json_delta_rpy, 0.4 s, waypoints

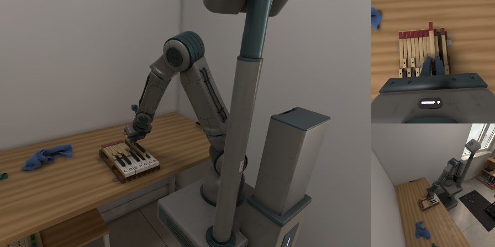R 528 126 109, 58 -1 -82, -1 -100 1, 11. Base. Camera -376 561 649, 70 -58 -41, -62 -78 5

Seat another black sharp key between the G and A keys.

{"arm": {"position": {"x": 3.9, "y": 0.0, "z": -9.7}, "rotation": {"roll": 1.3, "pitch": 0.6, "yaw": 0.5}, "grip": 0.00}}
